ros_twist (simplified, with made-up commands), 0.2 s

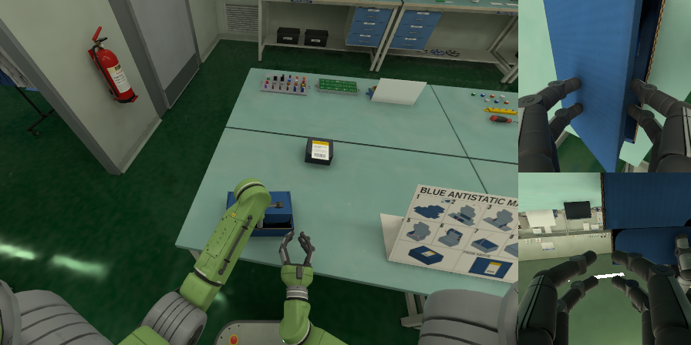R 393 -121 948, 100 -8 0, 8 100 3, 17, tips 18 -17 147, 18 16 147, -18 16 147, -18 -17 147. L 492 17 945, 35 0 -94, -94 0 -35, 58, tips 18 37 146, 18 -36 146, -18 -36 146, -18 38 147. Base. Head 0 52. Camera 105 -1 1658, 62 0 -78, 0 -100 0

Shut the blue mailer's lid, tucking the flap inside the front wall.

right_twist: {linear: {x: 0.000, y: 0.000, z: 0.000}, angular: {x: 0.00, y: 0.00, z: 0.00}}
right_gripper: {position: 0.017}
right_thumb: {thumb_x: 0.000, thumb_y: 0.000, thumb_z: 0.000}
right_index: {index_x: 0.000, index_y: 0.000, index_z: 0.000}
right_middle: {middle_x: 0.000, middle_y: 0.000, middle_z: 0.000}
right_ring: {ring_x: 0.000, ring_y: 0.000, ring_z: 0.000}
left_twist: {linear: {x: -0.010, y: 0.000, z: -0.038}, angular: {x: 0.01, y: -0.37, z: 0.01}}
left_gripper: {position: 0.052}
left_thumb: {thumb_x: 0.000, thumb_y: -0.014, thumb_z: 0.001}
left_index: {index_x: 0.000, index_y: 0.012, index_z: 0.001}
left_middle: {middle_x: 0.000, middle_y: 0.012, middle_z: -0.001}
left_ring: {ring_x: 0.000, ring_y: -0.020, ring_z: 0.001}
cmd_vel: {linear: {x: 0.000, y: 0.000}, angular: {z: 0.00}}
head: {pan: 0.00, tilt: 0.00}
